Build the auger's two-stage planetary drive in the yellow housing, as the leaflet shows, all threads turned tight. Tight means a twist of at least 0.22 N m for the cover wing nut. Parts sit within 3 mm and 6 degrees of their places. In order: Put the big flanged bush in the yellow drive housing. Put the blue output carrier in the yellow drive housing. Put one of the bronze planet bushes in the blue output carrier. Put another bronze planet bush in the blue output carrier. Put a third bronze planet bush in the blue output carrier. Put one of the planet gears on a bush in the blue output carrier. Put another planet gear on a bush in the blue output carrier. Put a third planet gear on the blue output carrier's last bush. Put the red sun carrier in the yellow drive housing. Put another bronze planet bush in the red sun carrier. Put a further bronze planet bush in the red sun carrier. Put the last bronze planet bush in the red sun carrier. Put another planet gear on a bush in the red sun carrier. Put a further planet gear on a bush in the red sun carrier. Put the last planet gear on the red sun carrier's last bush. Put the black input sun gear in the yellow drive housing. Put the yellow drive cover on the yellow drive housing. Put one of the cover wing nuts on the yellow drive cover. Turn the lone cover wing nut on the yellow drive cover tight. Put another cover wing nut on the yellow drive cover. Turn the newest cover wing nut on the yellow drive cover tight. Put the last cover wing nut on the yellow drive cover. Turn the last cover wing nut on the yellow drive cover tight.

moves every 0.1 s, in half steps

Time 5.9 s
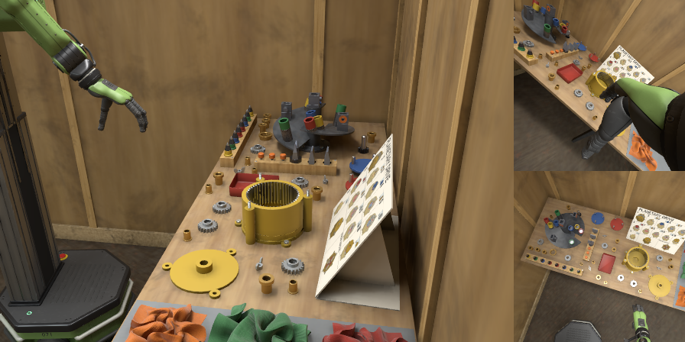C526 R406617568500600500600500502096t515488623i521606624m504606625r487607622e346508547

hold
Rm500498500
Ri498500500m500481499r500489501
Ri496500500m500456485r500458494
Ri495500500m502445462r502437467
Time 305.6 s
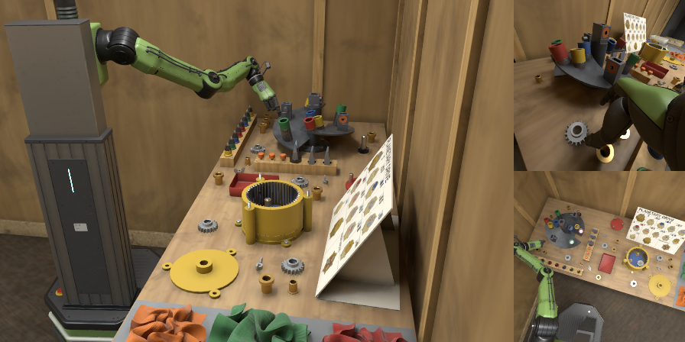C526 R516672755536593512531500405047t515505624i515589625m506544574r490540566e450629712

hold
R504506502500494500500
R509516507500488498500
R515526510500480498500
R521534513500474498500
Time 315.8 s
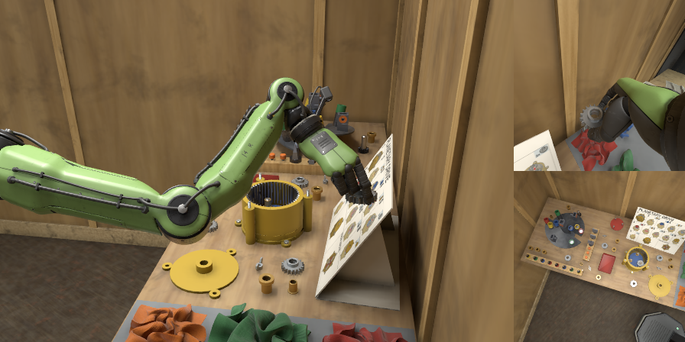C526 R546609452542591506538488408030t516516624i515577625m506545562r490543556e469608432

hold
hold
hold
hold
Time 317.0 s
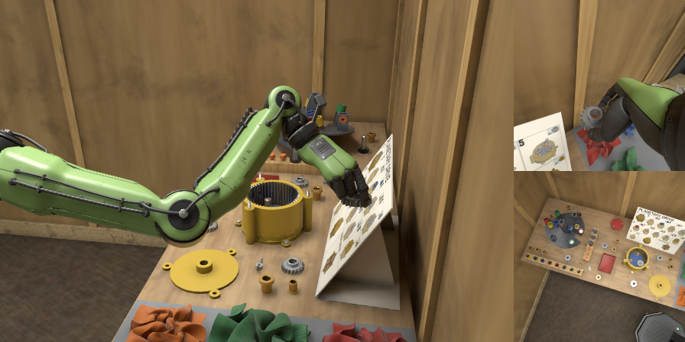C526 R546617463537592510550489414030t516516624i515577625m506545562r490543556e467612436

R491548590501470508500
R486546591501468506500
R484544593501468506500
R480544594503468504500
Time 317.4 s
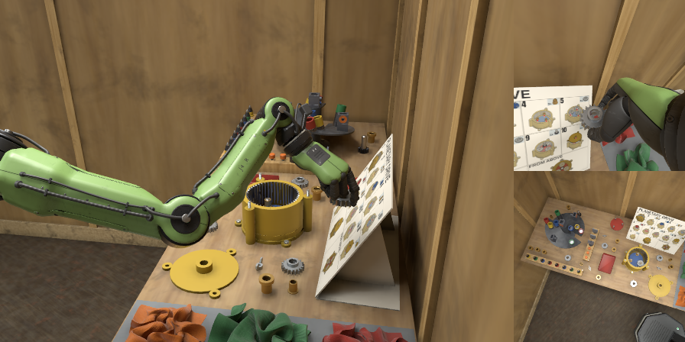C526 R543627482528594518569493428030t516516624i515577625m506545562r490543556e465619445

R476542596503470504500
R472540595503470504500
R470536595503468504500
R466534594504468502500
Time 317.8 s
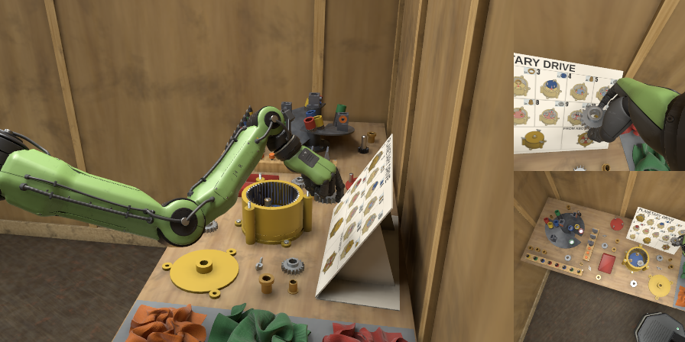C526 R537637502520594526584497445030t516516624i515577625m506545562r490543556e460625454

R462532594504470502500
R460532594504470502500
R458528593504470501500
R452526593506470501500
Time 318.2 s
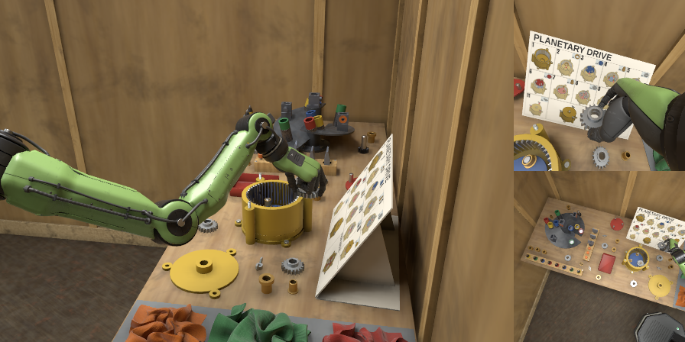C526 R529644522512594532594499465030t516516624i515577625m506545562r490543556e455630463

R448522590506472501500t503526494
R446520590506472501500
R444518590506470499500
R445516584506472499500
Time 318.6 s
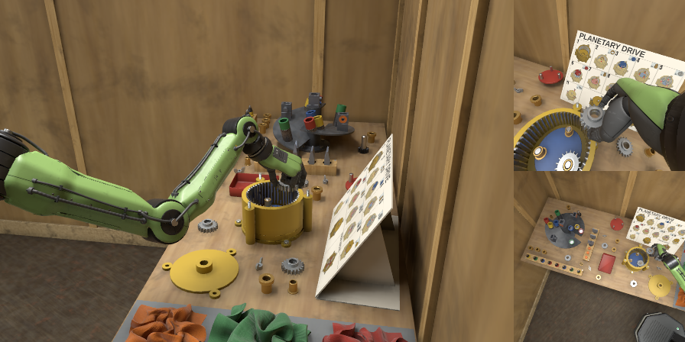C526 R517648541505593537599500486030t516516624i515577625m506545562r490543556e448635472

R448512572506476499500
R461506555504482499500
R471502539504488499500
R485500520
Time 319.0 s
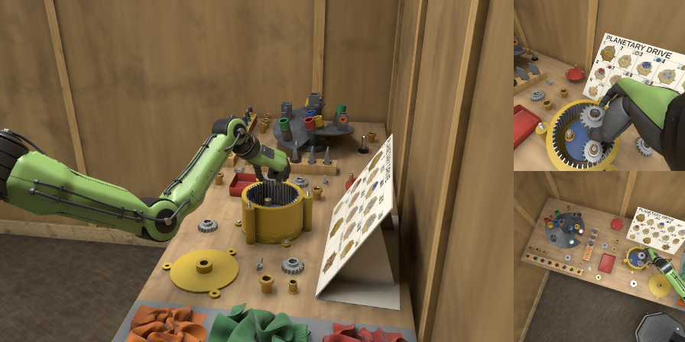C526 R508650553501592540600500500030t517516624i515577625m506545562r490543556e444637477

hold
R498498500500500500500
hold
hold
hold
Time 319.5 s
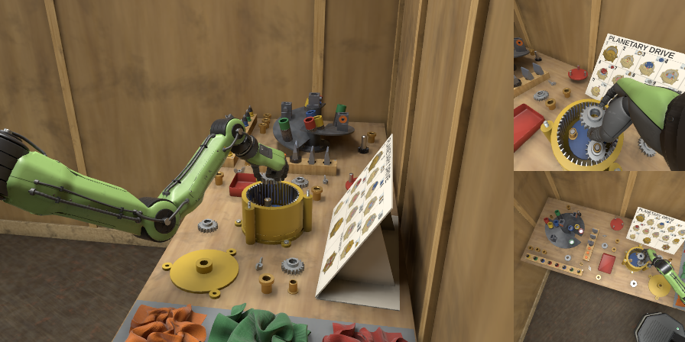C526 R508651554500591541600500500030t517516624i515577625m506545562r490543556e443637477

R498512516498494500500
R496528532498488500500
R494544546496484499500
R494554550496482499500
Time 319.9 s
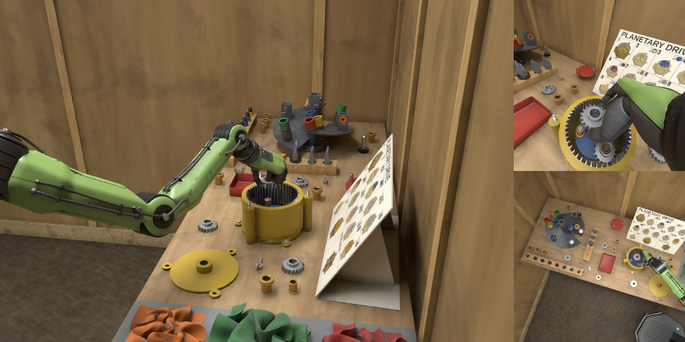C526 R507658561496592538600500510030t517516624i515577625m506545562r490543556e441636481

R495562536496486499500
R496562518498492500500
R497548510500496500500
R495532511502496500500
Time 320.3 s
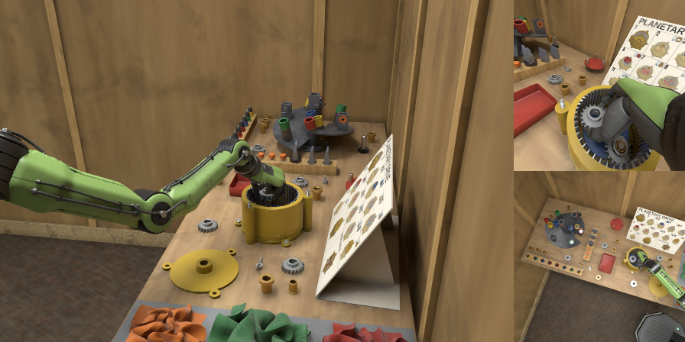C526 R506670565494593537599500516030t517516624i515577625m506545562r490543556e439636484

R496512512500496498500
R499502508
R499498508
R499498506502500500500
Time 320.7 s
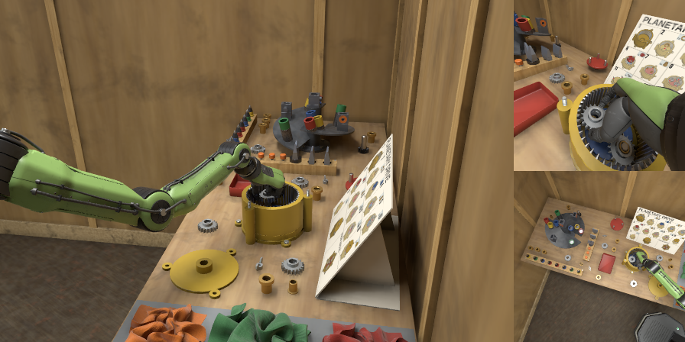C526 R506671566494593537598500517030t515516624i515577625m506545562r490543556e439635485

R499496504
hold
hold
hold
R498498502
